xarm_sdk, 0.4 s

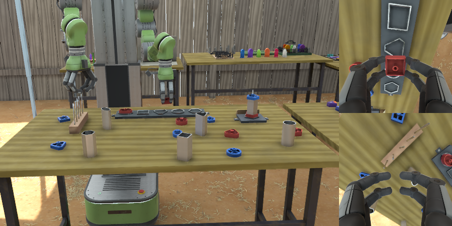R 619 -55 162, -1 0 -100, -74 68 0, 16, tips 18 -16 131, 18 16 130, -18 16 130, -18 -15 131. L 433 285 77, 0 1 -100, -100 -8 0, 39, tips 18 27 146, 18 -28 146, -18 -28 146, -18 27 146. Base. Camera 1885 261 478, -95 3 -31, 3 100 -2
right.set_servo_cartesian([618.9, -55.2, 162.1, 179.7, -0.2, -132.6])
right.set_gripper_position(107)
right.move_thumb(18.2, -16.0, 130.9)
right.move_index(18.4, 15.9, 130.4)
right.move_middle(-18.4, 15.9, 130.3)
right.move_ring(-18.4, -15.4, 130.6)
left.set_servo_cartesian([433.5, 284.8, 77.4, 179.9, 0.5, -85.5])
left.set_gripper_position(262)
left.move_thumb(18.4, 27.2, 145.9)
left.move_index(18.4, -27.7, 146.3)
left.move_middle(-18.4, -27.6, 146.3)
left.move_ring(-18.4, 27.3, 146.1)
base.move(0.0, 0.0, 0.0)

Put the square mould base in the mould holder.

right.set_servo_cartesian([639.1, -71.7, 151.7, 179.9, -0.1, -137.5])
right.set_gripper_position(106)
right.move_thumb(18.2, -16.7, 130.6)
right.move_index(18.4, 16.3, 130.6)
right.move_middle(-18.4, 16.2, 130.5)
right.move_ring(-18.4, -15.0, 130.5)
left.set_servo_cartesian([437.2, 214.0, 74.9, 180.1, -0.3, -88.3])
left.set_gripper_position(161)
left.move_thumb(18.4, 5.4, 137.6)
left.move_index(18.4, 5.7, 132.6)
left.move_middle(-18.4, 5.7, 132.5)
left.move_ring(-18.4, -5.6, 132.6)
base.move(0.1, -0.1, 0.0)
